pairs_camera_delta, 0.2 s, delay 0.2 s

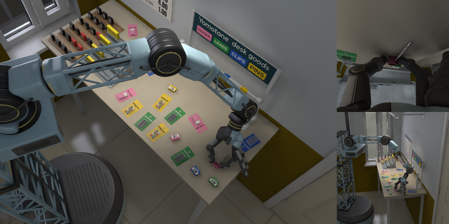R 223 220 1300, -31 87 38, 90 40 -18, 29, tips 0 -27 176, 30 124 157, 0 25 178, -30 125 157. Base. Camera 2087, 4 -50 -86

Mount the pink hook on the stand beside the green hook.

position x=-2 y=+1 z=+2 rotation rx=+0.0 ry=+0.6 rz=-0.2 grip=-21 thumb thumb_x=+0 thumb_y=+5 thumb_z=+0 index index_x=+0 index_y=+0 index_z=+0 middle middle_x=+0 middle_y=-5 middle_z=+0 ring ring_x=+0 ring_y=+0 ring_z=+1 | base forward=+0 left=+0 turn_left=+0.0
